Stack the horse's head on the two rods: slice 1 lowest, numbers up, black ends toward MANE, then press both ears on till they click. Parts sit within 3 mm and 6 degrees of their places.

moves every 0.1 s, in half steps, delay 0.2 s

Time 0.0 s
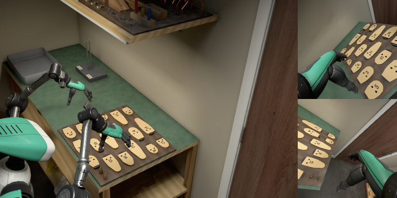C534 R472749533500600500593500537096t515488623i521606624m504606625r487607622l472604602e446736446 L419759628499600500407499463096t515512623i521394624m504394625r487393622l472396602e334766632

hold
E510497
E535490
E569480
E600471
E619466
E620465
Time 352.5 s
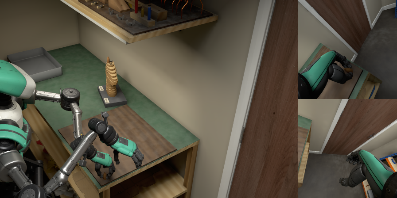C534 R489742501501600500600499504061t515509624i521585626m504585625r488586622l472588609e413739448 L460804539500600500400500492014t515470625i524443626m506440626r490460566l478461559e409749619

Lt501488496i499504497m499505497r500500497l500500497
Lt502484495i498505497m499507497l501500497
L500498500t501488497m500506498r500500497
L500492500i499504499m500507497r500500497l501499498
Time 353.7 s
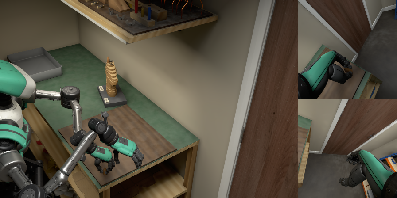C534 R489742501501600500600499504061t515509624i521585626m504585625r488586622l472588609e413739448 L460795539500600500400500492009t515467624i524446625m506441625r491460558l479460553e410746619

Lr499499499
L499496504
L501484517500496500500
L500472535500492500500r500498499
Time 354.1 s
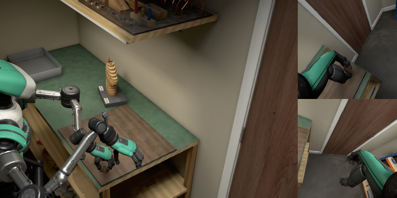C534 R489742501501600500600499504061t515509624i521585626m504585625r488586622l472588609e413739448 L460793539500600500400500492009t515467624i524447625m506441625r490459557l478458551e410745619

L499460561500488500500e495480550
L500456584500486500500e491476567
L501454598499482501500e484478574
L499456602500482500500
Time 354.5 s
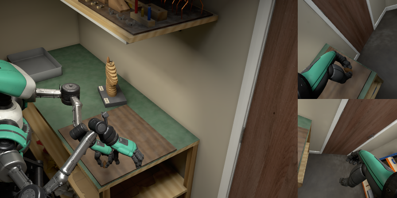C534 R489742501501600500600499504061t515509624i521585626m504585625r488586622l472588609e413739448 L460788546500600500401500487009t515467624i524447625m506441625r490457556l478458551e409743625

L499458602500482500500
L501460603501482501500
L501458603501482501500e468482568
L500460605501482501500e464480567
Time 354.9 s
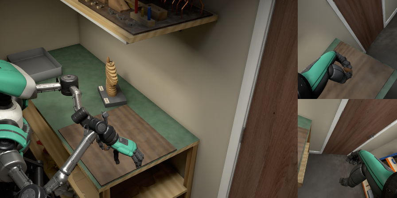C534 R489742501501600500600499504061t515509624i521585626m504585625r488586622l472588609e413739448 L459779566501600500403500474009t515467624i524447625m506441625r490457556l478458551e405739641

L500460605500482500500e459482563
L501460603500482500500e458484559
L498460603501482501500
L498462603501482501500
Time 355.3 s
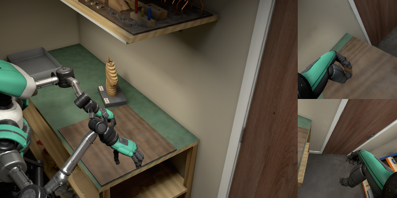C534 R489742501501600500600499504061t515509624i521585626m504585625r488586622l472588609e413739448 L459771588500600500408500462009t515467624i524447625m506441625r490457556l478458551e397736655

L501460603500482500500
L501462603500482500500
L498462603501482501500e455484538
L498460603501482501500e456482533
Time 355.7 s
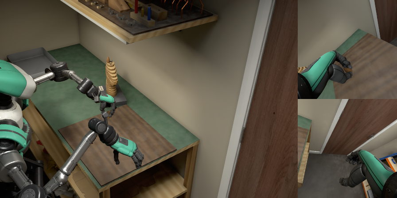C534 R489742501501600500600499504061t515509624i521585626m504585625r488586622l472588609e413739448 L459763610500600499413500450009t515467624i524447625m506441625r490457556l478458551e387734665

L500460605500480500500e456484531
L498462603500482500500
L498462603500482500500
L498464603501482499500
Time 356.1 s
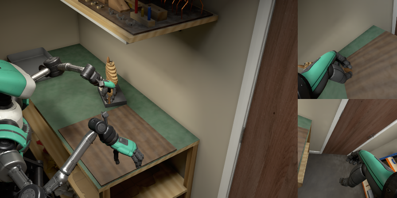C534 R489742501501600500600499504061t515509624i521585626m504585625r488586622l472588609e413739448 L458755632500600499421499439009t515467624i524447625m506441625r490457556l478458551e378731672

L498464603501482499500
L498464603501482501500
L497466605501480501500
L497468605500480500500e479484508
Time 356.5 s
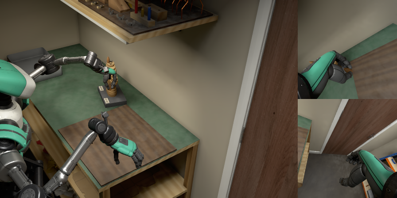C534 R489742501501600500600499504061t515509624i521585626m504585625r488586622l472588609e413739448 L458747653500600499429500429009t515467624i524447625m506441625r490457556l478458551e371729677

L495468606501482499500
L493468607501482499500
L493472607501482499500
L494472605501482501500i499503499
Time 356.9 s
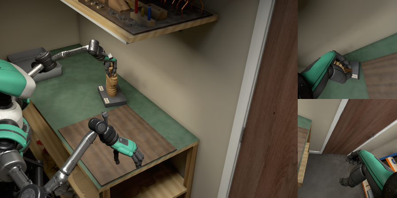C534 R489742501501600500600499504061t515509624i521585626m504585625r488586622l472588609e413739448 L457740676500600499439499420009t515467624i524447625m506441625r490457556l478458551e367727678

L494474605501482501500
L493476607501482499500
L491482605501482499500
L492488598501484499500
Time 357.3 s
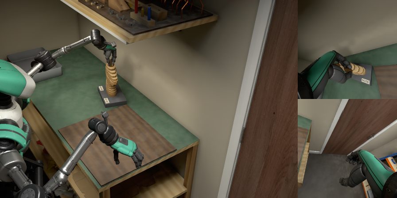C534 R489742501501600500600499504061t515509624i521585626m504585625r488586622l472588609e413739448 L455735698499600499450499413009t515467624i524446625m506441625r490457556l478458551e367725678

L495496580503486500500e514484491
L499506558503490500500
L500512533503494500500
L499514516501496499500
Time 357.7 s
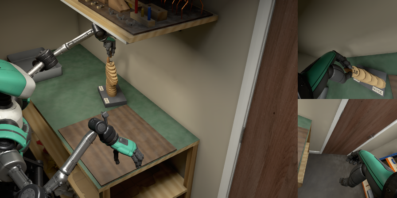C534 R489742501501600500600499504061t515509624i521585626m504585625r488586622l472588609e413739448 L453732718500600499461499408009t515467624i524446625m506441625r490457556l478458551e370722676

hold
L499502501500498500500
hold
hold
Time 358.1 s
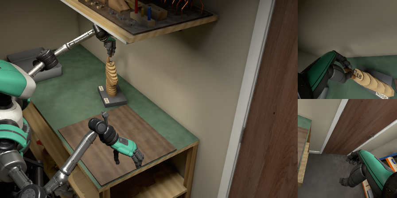C534 R489742501501600500600499504061t515509624i521585626m504585625r488586622l472588609e413739448 L453735723500600500464500407009t515467624i524446625m506441625r490457556l478458551e370722676

hold
hold
L500500500
L503502500
L504506498
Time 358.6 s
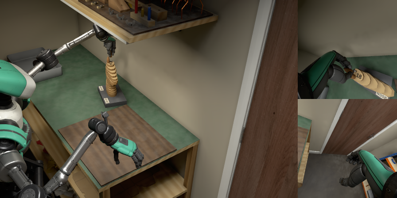C534 R489742501501600500600499504061t515509624i521585626m504585625r488586622l472588609e413739448 L453735723500600500464500407009t515467624i524446625m506441625r490457556l478458551e370722676

L506506500
L506506500
L504506498
L504506498
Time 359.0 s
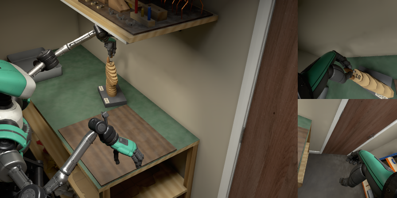C534 R489742501501600500600499504061t515509624i521585626m504585625r488586622l472588609e413739448 L454736723500600500464500407009t515467624i524446625m506441625r490457556l478458551e371722675

L506506500
L506506500
L503508500
L500510500
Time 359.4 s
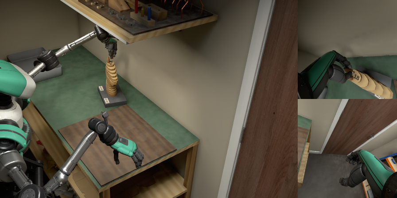C534 R489742501501600500600499504061t515509624i521585626m504585625r488586622l472588609e413739448 L455737723500600500464500407009t515467624i524446625m506441625r490457556l478458551e371723675

L499512501
L500510500
L500510500
L499510499
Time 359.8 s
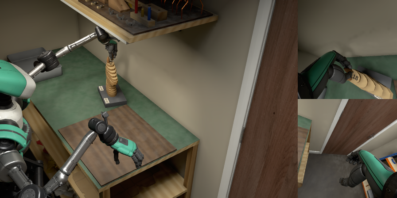C534 R489742501501600500600499504061t515509624i521585626m504585625r488586622l472588609e413739448 L455740723500600500464500407009t515467624i524446625m506441625r490457556l478458551e371724675

L499512499
L500512500
L500514500
L500512500
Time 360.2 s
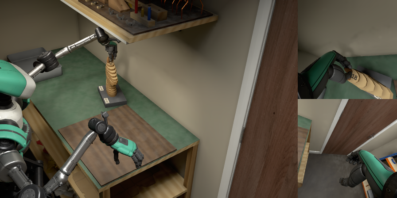C534 R489742501501600500600499504061t515509624i521585626m504585625r488586622l472588609e413739448 L455742723500600500464500407009t515467624i524446625m506441625r490457556l478458551e370725676

L500512500
L500500500t499488496m499509496
hold
hold
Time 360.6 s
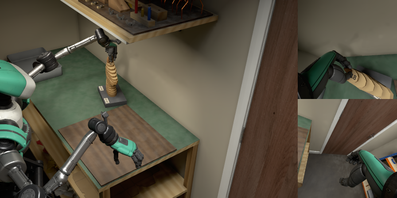C534 R489742501501600500600499504061t515509624i521585626m504585625r488586622l472588609e413739448 L455744723500600500464500407009t515467624i524446625m506441625r490457556l478458551e370726677

hold
hold
hold
hold
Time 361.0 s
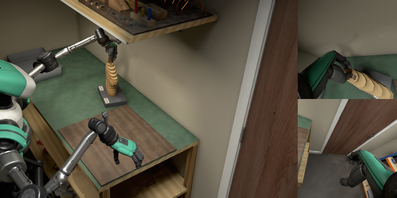C534 R489742501501600500600499504061t515509624i521585626m504585625r488586622l472588609e413739448 L455744723500600500464500407009t515467624i524447625m505441625r490457556l478458551e370726677

L500502500t501481493i498506497m500512494
L500506500t501478491i498508496m500514493
L500510500t501477491i498508497
L500514500
L501518501m499515493
L501518501
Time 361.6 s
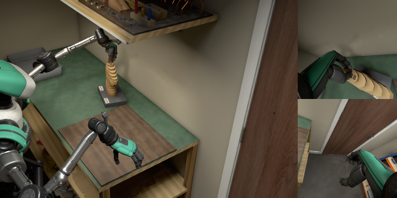C534 R489742501501600500600499504061t515509624i521585626m504585625r488586622l472588609e413739448 L455744723500600500464500407007t515466623i523447624m506441624r490457556l478458551e370726677

hold
Lt498483493i500501499m501518491
hold
Lt496483493i500499500m501516492
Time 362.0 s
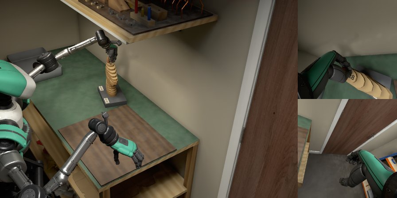C534 R489742501501600500600499504061t515509624i521585626m504585625r488586622l472588609e413739448 L456746722500600500464500407000t518462622i522453623m504440625r490457556l478458551e369727677

L500500503i500499501m499515493
L500496503
L497496503500500500500t495485494i499507497m497518491
hold
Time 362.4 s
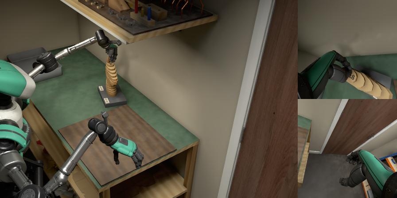C534 R489742501501600500600499504061t515509624i521585626m504585625r488586622l472588609e413739448 L456746722500600500464500407000t518461622i522451623m508440625r490457556l478458551e370727677

hold
hold
L493496502t497487495i498505498m497513494
Lt499495499i499501500m499504499
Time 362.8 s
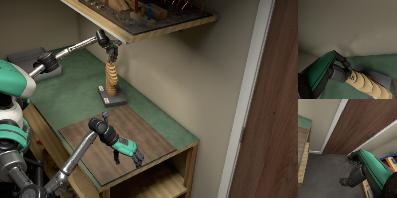C534 R489742501501600500600499504061t515509624i521585626m504585625r488586622l472588609e413739448 L456745722500600500464500407000t517462623i523453623m509441625r490457556l478458551e370727677

Lt500501500i500499500m501500500
L494494503t500501500i501499500m501499500
L496492502t499502499i501498499m500499499
L497486500t499502500i500498500m500498499
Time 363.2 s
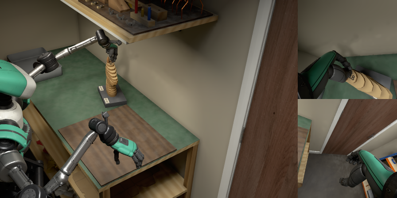C534 R489742501501600500600499504061t515509624i521585626m504585625r488586622l472588609e413739448 L456745722500600500464500407003t518463623i523451623m509440626r490457556l478458551e370727677

L497484500t499503500i500496500m500496499
L499482501i500496500
L500482500m500499500
L500482500t499501500i501496501r500501501l500501501
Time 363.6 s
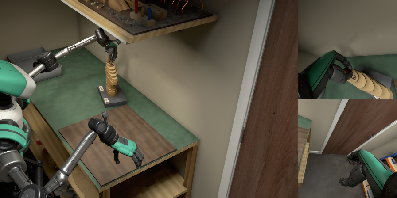C534 R489742501501600500600499505061t515509624i521585626m504585625r488586622l472588609e413739448 L455743723500600500464500407009t517467623i523449623m509437625r490457556l478458551e370726676

Li501493501m499501500r500502504l501502502
Lt499501501i500493502m498501501r500501503l501502505
Lt499501501i500494501m498500500r500501506
Lt499501501i500496501m498500500r500501505
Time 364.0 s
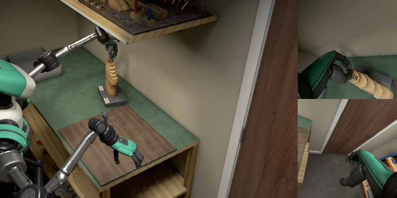C534 R489742501501600500600499504061t515509624i521585626m504585625r488586622l472588609e413739448 L455740723500600500464500407014t517468623i524443624m509436625r490458557l478459552e371725676

Lt499499501i500501501m499503500r500501506l500500504
Lt499495500i500503500m499505500
Li500505500m500505500
L500500500t500494500i500505500m500505500
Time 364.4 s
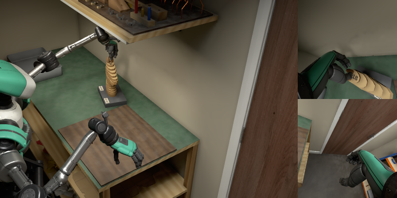C534 R489742501501600500600499504061t515509624i521585626m504585625r488586622l472588609e413739448 L455740723500600500464500407018t516469624i524437625m507437625r490459564l479461557e371725676

Lt500501500i500504500m500500499
Lt500501500i499505500m500499500
Li500505500
Li500505500
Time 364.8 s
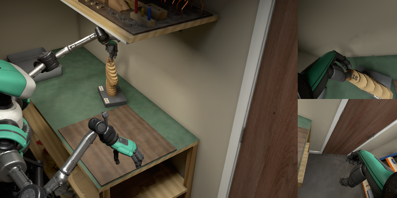C534 R489742501501600500600499504061t515509624i521585626m504585625r488586622l472588609e413739448 L455740723500600500464500407009t515466625i524443625m506440626r490460566l479461559e371725676

Lt501489497i499503498m500505498r500500499
Lt502479493i498507496m499510496r500500497l500500498
Lt502473489i497509495m499513494l501500497
L500502500t501478491m499514494r500500497
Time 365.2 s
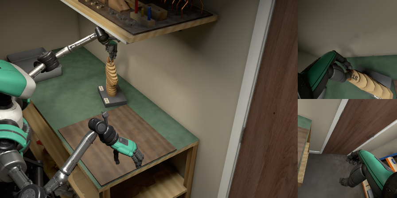C534 R489742501501600500600499504061t515509624i521585626m504585625r488586622l472588609e413739448 L456740723500600500464500407006t515465624i524449625m506440626r490460566l479461559e371725676

L500506500m499515493r500500497l501499498
L499510501r500500497l500500498
L499512501r500500497l500500498
L499514501m501514493r500500497l500500498
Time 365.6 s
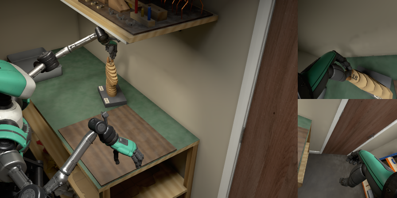C534 R489742501501600500600499504061t515509624i521585626m504585625r488586622l472588609e413739448 L455740723500600500464500407000t517461624i522451623m505440625r490460562l479460556e371725676

L500516503
Lt499480491r500499497l500499498
hold
L500514503
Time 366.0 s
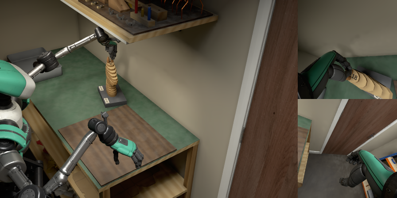C534 R489742501501600500600499504061t515509624i521585626m504585625r488586622l472588609e413739448 L455741722501600500464501407000t517461623i522451623m506440625r490460559l479460553e371725676

Lr499499499l500499499
L500512503t498482493i499505498m499512495
L500504503t497486495i500503499m500510496r499499499l500499499
L500494503t497490496i500502499m500509497r500498499
L500494503t496491497i500501499m500507497
